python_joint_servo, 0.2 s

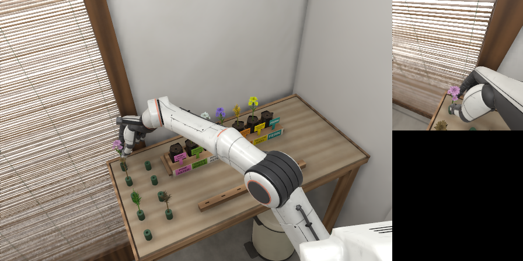R joints -24 36 65 5 44 9, 764 417 101, -8 48 -88, 100 8 -5, 4, tips 22 48 177, 22 85 179, 9 62 105, -14 57 94, -30 55 84. Torso joints 341. Base. Camera -80 356 918, 70 -19 -68, -33 -94 -8
arm.servo_j([-0.419, 0.622, 1.134, 0.083, 0.776, 0.163])
arm.gripper.move(0.004)
arm.move_thumb(0.022, 0.048, 0.177)
arm.move_index(0.022, 0.085, 0.179)
arm.move_middle(0.009, 0.062, 0.105)
arm.move_ring(-0.014, 0.057, 0.094)
arm.move_little(-0.030, 0.055, 0.084)
torso.move(0.341)
base.move(0.000, 0.000, 0.000)

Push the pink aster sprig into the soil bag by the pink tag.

arm.servo_j([-0.431, 0.632, 1.142, 0.086, 0.749, 0.181])
arm.move_little(-0.029, 0.055, 0.084)
